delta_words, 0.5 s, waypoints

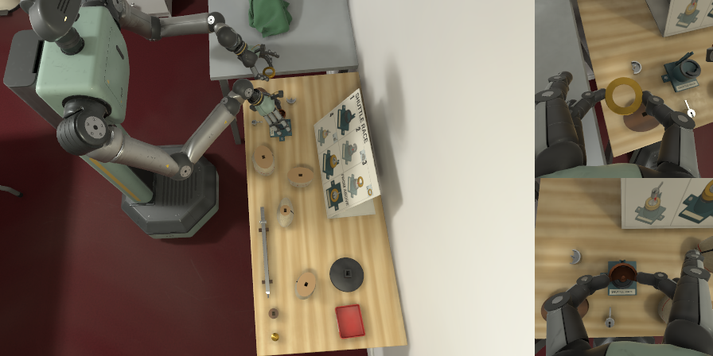R 3 1418 808, 59 81 2, 13 -7 -99, 35, tips 0 -28 129, 23 89 140, 0 24 131, -23 81 144. L -50 1417 1011, 65 73 -18, -27 0 -96, 46, tips 0 33 144, 23 -78 145, 0 -31 146, -23 -78 145. Base. Camera 1548, -3 94 35, 100 4 0

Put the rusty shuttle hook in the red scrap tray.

R up 3 away 1 close 15t500507497i500501500m500487495r500497501 L right 0 close 14t500467487i500500500m500547477r500500500
